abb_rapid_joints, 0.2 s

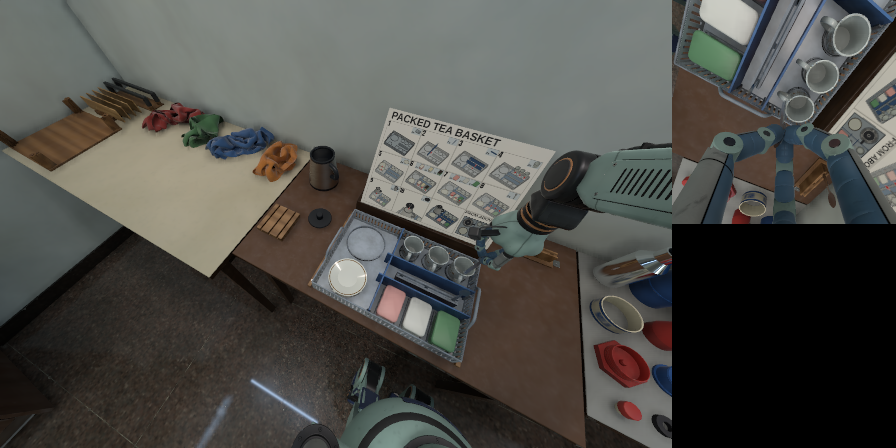R joints -5 7 115 -1 50 5, 394 34 211, -1 -1 -100, 100 2 -1, 0, tips 0 -9 146, 6 4 145, -6 4 145. Torso joints 263. Base. Head 28 58. Camera 34 243 698, 47 25 -85, 48 -88 0
MoveAbsJ [-5.1,7.2,114.7,-1.4,50.0,4.7], vmax, fine, tool0;
g_MoveTo 0.0;
Set_thumb [0.0,-9.3,146.2];
Set_index [6.1,3.9,145.5];
Set_middle [-5.7,4.1,144.9];
Set_torso [263.2];
Set_base [0.0,0.0,0.0];
Set_head [28.4,57.7];

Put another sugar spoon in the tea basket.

MoveAbsJ [-10.8,4.3,121.2,-1.7,46.3,10.6], vmax, fine, tool0;
g_MoveTo 7.1;
Set_thumb [0.0,8.6,135.3];
Set_index [-9.0,-10.9,132.5];
Set_middle [8.3,-8.7,133.9];
Set_base [-0.1,0.0,0.0];
